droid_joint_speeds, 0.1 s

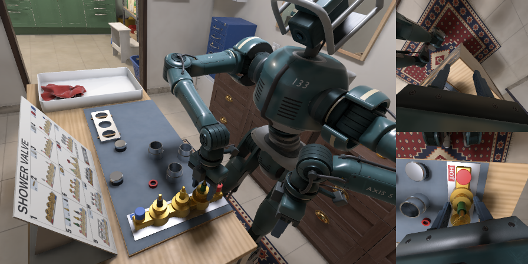R joints 90 4 -101 90 -90 80 -107, 404 58 79, 0 -1 -100, -20 98 -1, 53. L joints 110 72 -111 133 93 -85 0, 325 271 144, -1 0 -100, 87 50 0, 54. Torso joints 424. Base. Camera 738 408 649, -50 -63 -59, -83 54 13

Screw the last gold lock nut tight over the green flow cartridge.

[0.00, 0.00, 0.01, 0.03, -0.03, 0.00, -1.86, 0.51, 0.00, 0.00, 0.00, 0.00, 0.00, 0.00, 0.00, 0.51, 0.000, 0.000, 0.000, 0.00]
